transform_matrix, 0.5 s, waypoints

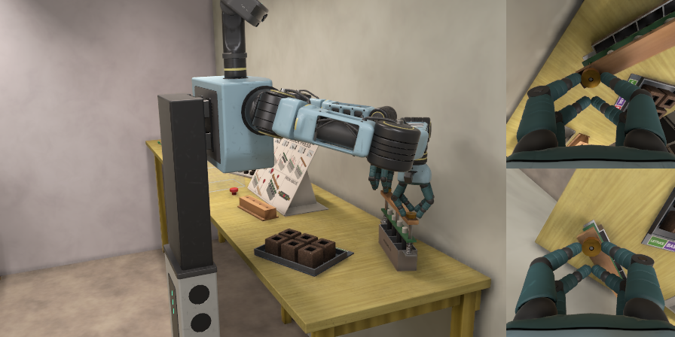R 464 -239 178, 1 0 -100, -66 75 0, 24, tips 18 -19 130, 19 21 131, -19 9 127, -19 -7 127. L 519 -9 178, 0 -1 -100, -75 -66 0, 24, tips 20 20 130, 19 -20 130, -19 -7 126, -19 8 126. Base. Camera -352 -1272 622, 32 92 -24, 94 -34 -4
right matrix: -0.749 -0.663 0.007 0.464 -0.663 0.749 0.000 -0.239 -0.005 -0.004 -1.000 0.178; gripper: 0.024; thumb: 0.018 -0.019 0.130; index: 0.019 0.021 0.131; middle: -0.019 0.009 0.127; ring: -0.019 -0.007 0.127
left matrix: 0.661 -0.751 0.000 0.519 -0.751 -0.661 -0.006 -0.009 0.004 0.004 -1.000 0.178; gripper: 0.024; thumb: 0.020 0.020 0.130; index: 0.019 -0.020 0.130; middle: -0.019 -0.007 0.126; ring: -0.019 0.008 0.126
base: 0.000 0.000 0.000

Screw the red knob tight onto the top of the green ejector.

right matrix: -0.716 -0.697 0.019 0.463 -0.698 0.716 -0.003 -0.239 -0.012 -0.015 -1.000 0.211; gripper: 0.041; thumb: 0.018 -0.029 0.131; index: 0.019 0.029 0.131; middle: -0.019 0.027 0.131; ring: -0.019 -0.028 0.131
left matrix: 0.671 -0.741 -0.003 0.518 -0.741 -0.671 -0.001 -0.009 -0.001 0.004 -1.000 0.202; gripper: 0.049; thumb: 0.019 0.033 0.131; index: 0.019 -0.033 0.131; middle: -0.019 -0.033 0.131; ring: -0.019 0.032 0.130
